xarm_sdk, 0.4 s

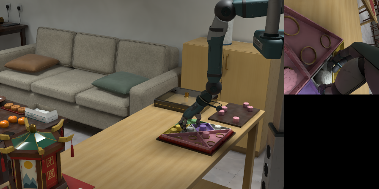R 118 460 48, 33 -2 -94, -33 93 -14, 42, tips 15 18 124, 21 75 125, 4 74 126. Base. Camera -1663 601 834, 94 5 -33, 6 -100 1
arm.set_servo_cartesian([117.5, 460.2, 47.8, -171.5, 17.3, -157.7])
arm.set_gripper_position(368)
arm.move_thumb(15.0, 17.8, 124.3)
arm.move_index(21.4, 74.9, 125.4)
arm.move_middle(4.1, 73.9, 125.6)
base.move(0.0, 0.0, 0.0)

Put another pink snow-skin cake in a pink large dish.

arm.set_servo_cartesian([137.3, 436.2, 60.3, -171.5, 17.4, -160.7])
arm.set_gripper_position(340)
arm.move_thumb(15.0, 20.3, 124.2)
arm.move_index(21.4, 73.9, 125.4)
arm.move_middle(4.1, 73.3, 125.1)
